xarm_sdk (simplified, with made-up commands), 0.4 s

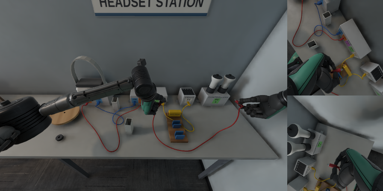R 474 -425 167, 44 73 -53, 10 -62 -78, 1, tips 18 35 106, 18 57 108, 7 44 64, -10 42 58, -21 41 52. L 474 -79 171, 27 -78 -57, -19 -62 76, 1, tips 17 -35 106, 18 -56 108, 7 -44 68, -10 -41 61, -21 -40 55. Base. Head 0 35. Camera 136 0 520, 75 0 -66, 0 -100 0
right.set_servo_cartesian([473.8, -424.9, 166.5, -124.2, -20.2, -17.9])
right.set_gripper_position(7)
right.move_thumb(17.9, 34.7, 106.2)
right.move_index(18.4, 56.7, 108.2)
right.move_middle(6.8, 44.3, 64.3)
right.move_ring(-10.2, 42.5, 57.7)
right.move_little(-21.4, 41.3, 52.1)
left.set_servo_cartesian([474.0, -78.6, 170.7, 126.9, -18.3, 6.2])
left.set_gripper_position(4)
left.move_thumb(17.4, -34.7, 106.5)
left.move_index(18.5, -56.4, 108.2)
left.move_middle(6.7, -43.9, 67.7)
left.move_ring(-9.6, -41.4, 60.6)
left.move_little(-21.3, -40.0, 54.7)
base.move(0.0, 0.0, 0.0)
head.move(0.1, 35.1)

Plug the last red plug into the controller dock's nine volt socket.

right.set_servo_cartesian([529.1, -438.1, 121.3, -124.5, -20.1, -24.9])
right.set_gripper_position(0)
right.move_thumb(18.2, 37.8, 104.7)
right.move_index(19.5, 53.7, 106.6)
right.move_middle(6.7, 44.3, 64.8)
right.move_ring(-10.2, 42.4, 58.7)
right.move_little(-21.4, 40.4, 53.1)
left.set_servo_cartesian([528.6, -80.4, 126.1, 126.6, -18.4, 20.4])
left.move_thumb(18.0, -36.9, 105.5)
left.move_index(19.5, -53.4, 107.1)
left.move_middle(6.7, -43.9, 68.4)
left.move_ring(-9.7, -41.4, 60.9)
left.move_little(-21.0, -40.0, 54.7)
base.move(0.0, 0.1, 0.0)
